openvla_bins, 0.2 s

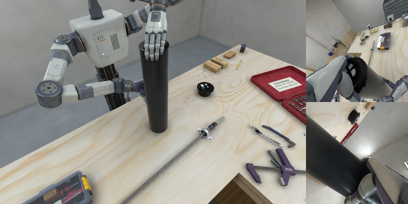R 16 -33 801, 61 49 -62, 79 -46 41, 96, tips 17 -13 122, 23 111 120, 6 110 124, -11 111 121, -26 109 99. L -2 -204 637, 3 74 67, 16 -66 73, 96, tips 16 25 115, 21 -122 113, 4 -118 117, -13 -118 115, -28 -112 97. Base. Camera 801, -6 -70 -71

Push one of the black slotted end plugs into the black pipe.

128 128 128 128 128 128 250 128 128 128 128 128 128 128 128 128 128 128 128 128 128 128 127 125 125 128 128 128 255 127 129 128 128 127 127 128 129 129 128 128 128 128 128 128 128 128 128
